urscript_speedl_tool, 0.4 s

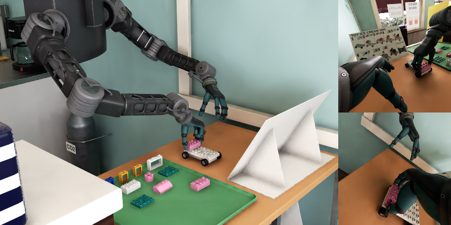R 66 725 1625, -1 100 1, 70 0 72, 57, tips 15 11 124, 23 83 125, 6 83 125, -10 43 56. L 151 668 1787, -24 90 -37, -60 16 78, 96, tips 15 12 123, 21 -106 124, 4 -106 125, -13 -107 122. Base. Camera 776, -1 34 94, 100 3 0

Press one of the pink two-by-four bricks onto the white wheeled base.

speedl(in_tool([0.000, 0.000, 0.000, 0.00, 0.00, 0.00]), a=5) # right
rq_move(142) # right
set_thumb([0.000, 0.000, 0.000]) # right
set_index([0.000, 0.000, 0.000]) # right
set_middle([0.000, 0.000, 0.000]) # right
set_ring([0.000, 0.000, 0.000]) # right
speedl(in_tool([0.000, 0.000, 0.000, 0.00, 0.00, 0.00]), a=5) # left
rq_move(0) # left
set_thumb([0.000, 0.000, 0.000]) # left
set_index([0.000, 0.000, 0.000]) # left
set_middle([0.000, 0.000, 0.000]) # left
set_ring([0.000, 0.000, 0.000]) # left
set_base([0.000, 0.000, 0.000])
